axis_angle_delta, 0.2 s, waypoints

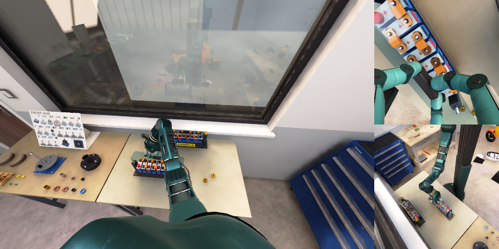R 324 423 1047, 0 0 -100, 84 -54 0, 29, tips 0 -33 152, 0 0 140, -31 18 152. Base. Head 34 46. Camera 96 47 1730, 57 39 -72, 56 -83 0

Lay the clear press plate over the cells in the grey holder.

position: -1.2 0.8 -0.9; rotation: 0.13 -0.20 0.97 2.1; gripper: 1.5; thumb: 0.0 3.0 -1.3; index: 0.1 0.0 0.1; middle: 3.9 -1.9 -2.1
base: 0.0 0.0 0.0
